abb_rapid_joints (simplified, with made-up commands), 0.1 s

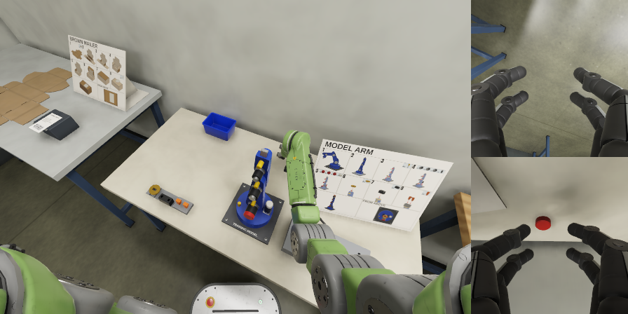R joints 1 21 6 80 140 94 84, 667 -256 84, 45 -21 -87, 40 92 -1, 45, tips 18 -31 146, 18 31 147, -18 31 147, -18 -30 147. L joints 75 -15 87 42 117 152 41, 189 606 200, -1 -1 -100, -100 0 1, 58, tips 18 37 146, 18 -37 147, -18 -37 147, -18 37 147. Torso joints 658. Base. Head 0 52. Camera 112 5 797, 61 -1 -79, -1 -100 0
T_ROB_R: MoveAbsJ [1.1,20.5,5.5,80.4,140.3,93.9,83.9], v10, fine, tool0;
T_ROB_R: g_MoveTo 45.2;
T_ROB_R: Set_thumb [18.4,-30.6,146.3];
T_ROB_R: Set_index [18.4,30.6,146.8];
T_ROB_R: Set_middle [-18.4,30.5,146.7];
T_ROB_R: Set_ring [-18.4,-30.3,146.6];
T_ROB_L: MoveAbsJ [75.4,-15.3,87.2,42.0,116.7,151.7,41.4], v10, fine, tool0;
T_ROB_L: g_MoveTo 57.9;
T_ROB_L: Set_thumb [18.4,37.2,146.3];
T_ROB_L: Set_index [18.4,-36.7,146.6];
T_ROB_L: Set_middle [-18.4,-36.7,146.6];
T_ROB_L: Set_ring [-18.4,36.8,146.6];
Set_torso [658.1];
Set_base [0.0,0.0,0.0];
Set_head [-0.4,52.1];

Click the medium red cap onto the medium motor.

T_ROB_R: MoveAbsJ [1.4,19.5,6.0,81.8,140.3,94.6,83.3], v150, fine, tool0;
T_ROB_R: g_MoveTo 45.0;
T_ROB_R: Set_thumb [18.4,-31.0,146.3];
T_ROB_R: Set_index [18.4,30.5,146.8];
T_ROB_R: Set_middle [-18.4,30.5,145.9];
T_ROB_R: Set_ring [-18.4,-30.0,146.7];
T_ROB_L: MoveAbsJ [76.1,-16.5,88.3,42.4,116.7,152.0,40.5], v400, fine, tool0;
T_ROB_L: g_MoveTo 58.3;
T_ROB_L: Set_thumb [18.4,37.3,146.4];
T_ROB_L: Set_index [18.4,-36.9,146.7];
T_ROB_L: Set_middle [-18.4,-36.9,146.7];
T_ROB_L: Set_ring [-18.4,37.1,146.7];
Set_base [26.7,13.5,-2.5];
